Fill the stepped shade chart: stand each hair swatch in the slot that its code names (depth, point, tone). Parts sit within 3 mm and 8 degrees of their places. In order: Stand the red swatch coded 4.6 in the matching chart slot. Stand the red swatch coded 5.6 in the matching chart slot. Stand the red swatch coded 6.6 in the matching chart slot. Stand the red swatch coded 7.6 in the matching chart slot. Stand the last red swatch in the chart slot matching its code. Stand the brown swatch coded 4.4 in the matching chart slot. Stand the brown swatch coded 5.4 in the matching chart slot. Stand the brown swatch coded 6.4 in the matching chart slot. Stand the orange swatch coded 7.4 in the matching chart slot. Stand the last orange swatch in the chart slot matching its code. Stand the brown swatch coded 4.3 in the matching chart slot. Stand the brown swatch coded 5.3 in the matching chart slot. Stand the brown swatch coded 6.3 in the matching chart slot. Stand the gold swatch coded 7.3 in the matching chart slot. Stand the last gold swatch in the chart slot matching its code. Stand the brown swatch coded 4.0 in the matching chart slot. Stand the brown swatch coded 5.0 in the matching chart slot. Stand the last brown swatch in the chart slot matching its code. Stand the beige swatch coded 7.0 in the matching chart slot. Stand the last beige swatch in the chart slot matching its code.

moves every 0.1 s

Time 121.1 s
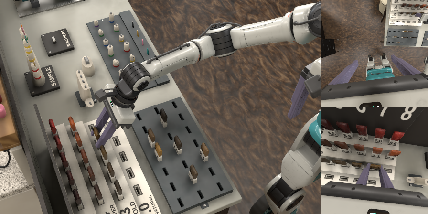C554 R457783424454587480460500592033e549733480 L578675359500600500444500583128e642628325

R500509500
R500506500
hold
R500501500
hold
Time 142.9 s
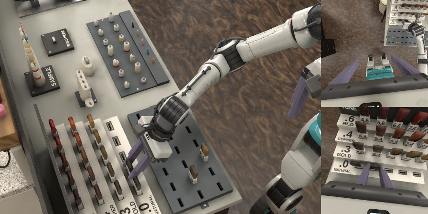C554 R482790402454586480460500592033e557744476 L578675359500600500444500583128e642628326

hold
hold
hold
R503496501
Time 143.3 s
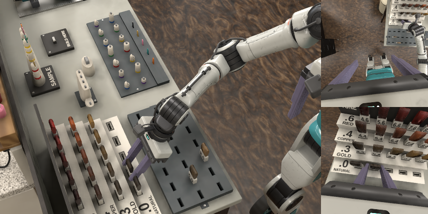C554 R482790402454586480460500592043e557744476 L578675359500600500444500583128e642628326

R509491504
R517486507
R524482508
R530479507
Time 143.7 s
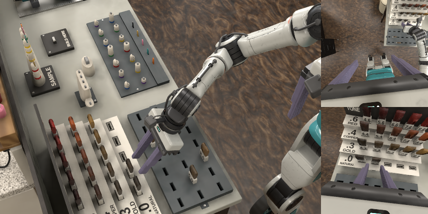C554 R491783405454586480460500592043e558743481 L578675359500600500444500583128e642628326

R535479505
R539482501
R541486496
R542491491e504504497
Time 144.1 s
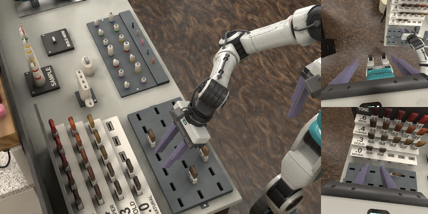C554 R508776405453586480460500592043e561744485 L578675359500600500444500583128e642628326

R542496488
R539500488
R534503490
R526505494
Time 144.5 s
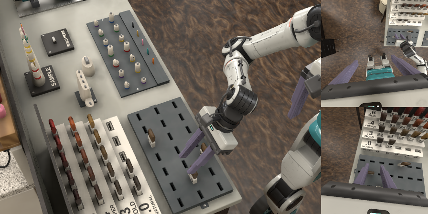C554 R524776400454586480460500592043e564748482 L578675359500600500444500583128e642628325

R517505496
R509504498
R504502499
hold
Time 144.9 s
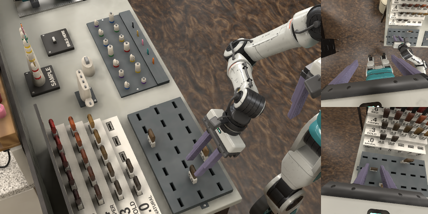C554 R528777399454586480460500592043e566749481 L578675359500600500444500583128e642628325

hold
R499512500
R499525500
R500531501
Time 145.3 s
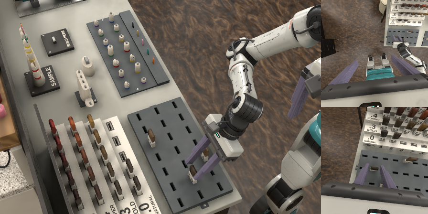C554 R528784399454586480460500592043e568750483 L578675359500600500444500583128e642628325

R500530500
R500522500
R501514500500500500460
R501508500500500500460
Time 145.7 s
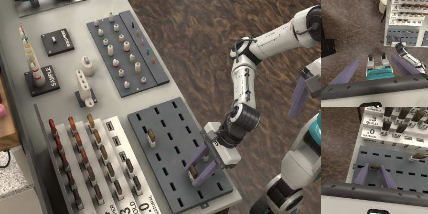C554 R528793400454586480460500592041e572752485 L578675359500600500444500583128e642628325

R500504500500500500460
R500501500500500500467
hold
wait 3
R500493500
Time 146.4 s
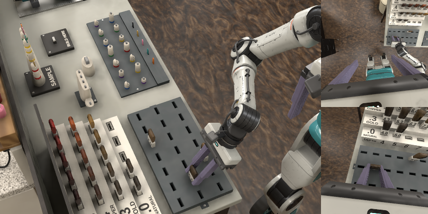C554 R528793399454586480460500592033e572752485 L578675359500600500444500583128e642628325

R498484501
R491479504
R483480509
R471484514e486484510
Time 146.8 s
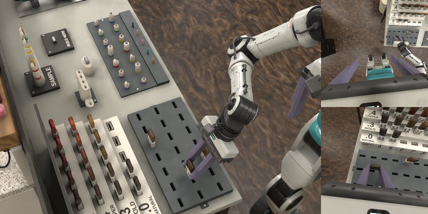C554 R524786401454586480460500592033e569749485 L578675359500600500444500583128e642628325

R462490519
R458492520
R458493520
R457494520
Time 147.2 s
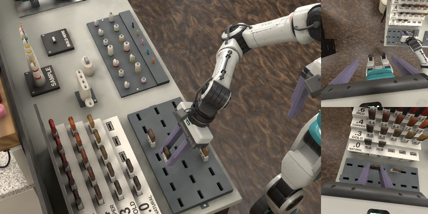C554 R506782410454587480460500592033e563742491 L578675359500600500444500583128e642628325

R456495518
R456498515
R456502511
R461506505
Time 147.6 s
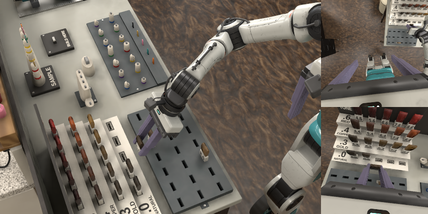C554 R487781417454587480460500592033e559737491 L578675359500600500444500583128e642628325

R469508500
R479508497
R487506497
R494503497
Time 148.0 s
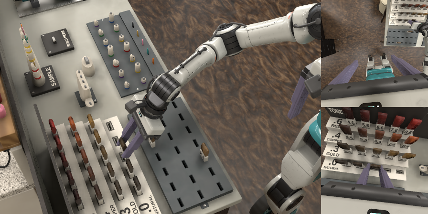C554 R476784416454586480460500592033e556738486 L578675359500600500444500583128e642628325

hold
hold
R501505500
R500510501
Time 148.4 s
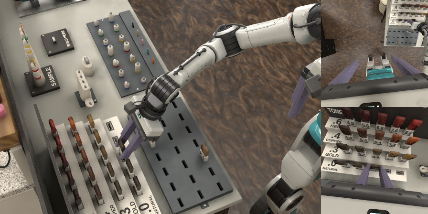C554 R476785416454586480460500592033e556738485 L578675359500600500444500583128e642628325

R500512500
R500511500
R500508500
R500504500
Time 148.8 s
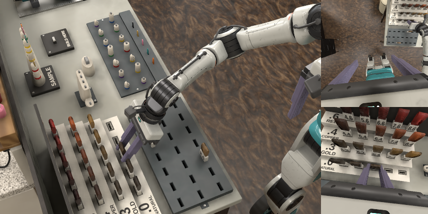C554 R476790416454586480460500592033e557739485 L578675359500600500444500583128e642628325

hold
R500501500
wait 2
R500501500500500499510
hold
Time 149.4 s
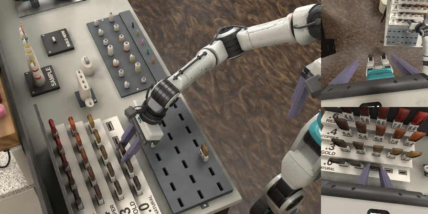C554 R476790416454586480460500592033e557740485 L578675359500600500444500583128e642628325

hold
hold
hold
hold
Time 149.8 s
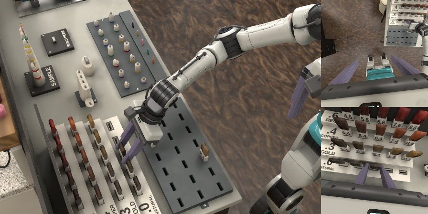C554 R476790416454587480460500592043e557740485 L578675359500600500444500583128e642628325

R503496501
R509491504
R515486508
R520482511
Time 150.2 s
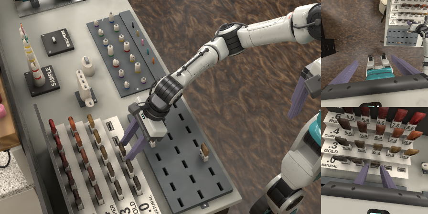C554 R480787418454587480460500592043e558738489 L578675359500600500444500583128e642628325

R524478514
R526477518
R526481520
R524489519
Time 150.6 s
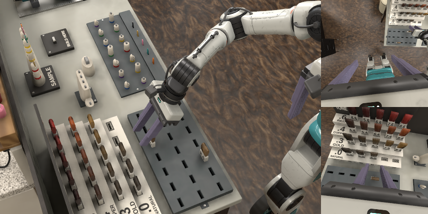C554 R491777425454586480460500592043e562733501 L578675359500600500444500583128e642628325

R519497515
R513503510
R507504505
R503502502
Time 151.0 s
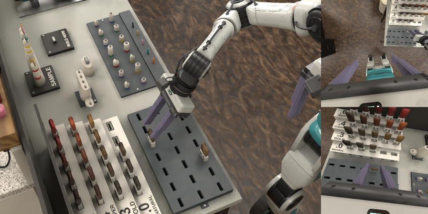C554 R497777430454587480460500592043e566729507 L578675359500600500444500583128e642628325

hold
hold
R499512500
R500525500
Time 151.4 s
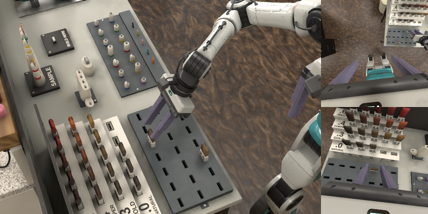C554 R497779430454587480460500592043e567730507 L578675359500600500444500583128e642628325

R500531500
R500530500
R500522500
R500514500500500501460
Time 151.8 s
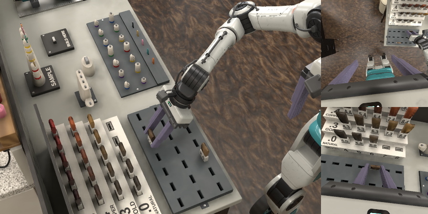C554 R497791430454587480460500592043e570735506 L578675359500600500444500583128e642628325

R500508500500500500460
R500504500500500500460
R500501500500500500467
hold
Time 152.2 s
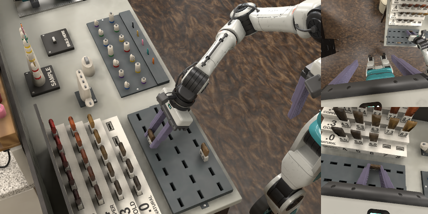C554 R497793430454586480460500592033e571735506 L578675359500600500444500583128e642628325

hold
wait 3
R500492500e496494503
R498482500
R487477498
